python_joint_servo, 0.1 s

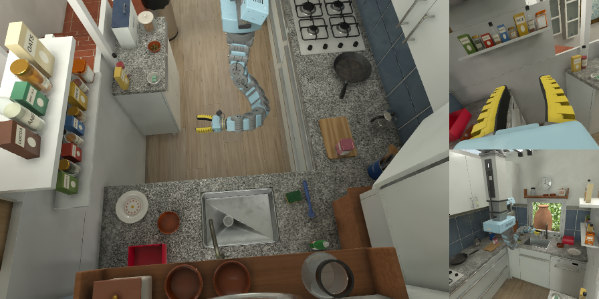R joints 15 11 -26 25 48 27 51, 559 -275 424, -13 -99 -10, -99 13 -4, 59. Torso joints 406. Base. Camera 1234 -140 1806, -35 0 -94, 7 100 -2
arm.servo_j([0.255, 0.198, -0.447, 0.433, 0.846, 0.472, 0.885])
arm.gripper.move(0.059)
torso.move(0.406)
base.move(0.000, 0.000, 0.000)

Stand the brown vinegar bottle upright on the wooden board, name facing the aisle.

arm.servo_j([0.400, 0.238, -0.456, 0.413, 0.892, 0.486, 0.803])
arm.gripper.move(0.058)
